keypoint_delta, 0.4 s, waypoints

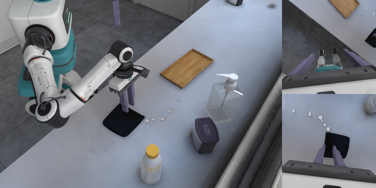R -52 763 607, 5 99 -9, -57 -5 -82, 31. L -111 574 979, 0 100 0, 12 0 -99, 128. Camera 816, 0 75 66, 100 0 0

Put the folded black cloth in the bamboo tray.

R528513517478503506478500507 L500500500
